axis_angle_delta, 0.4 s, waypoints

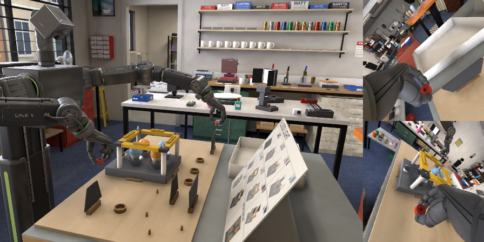R 409 -226 120, 0 0 -100, 53 85 0, 18, tips 12 23 104, 20 54 106, 5 53 105, -8 36 47, -18 35 42. L 722 323 134, 1 0 -100, -100 -2 -1, 17, tips 13 -22 104, 20 -51 106, 6 -53 105, -9 -35 47, -18 -35 43. Base. Camera 859 -964 476, -23 94 -26, 97 25 3

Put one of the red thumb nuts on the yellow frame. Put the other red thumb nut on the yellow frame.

right position: 9.5 5.3 4.7; rotation: 0.01 0.01 1.00 19.9; gripper: 0.3; thumb: 0.2 1.4 -0.3; index: -0.1 -0.9 -0.2; middle: 0.0 -0.4 -0.1; ring: 0.0 -0.1 0.1; little: 0.0 0.0 0.0
left position: -7.6 -6.6 3.5; rotation: -0.03 0.03 1.00 9.8; gripper: 0.2; thumb: 0.2 -1.3 -0.4; index: -0.1 0.7 -0.2; middle: 0.0 0.7 -0.2; ring: 0.0 0.0 0.0; little: 0.0 0.0 0.0
base: 0.0 0.0 0.0
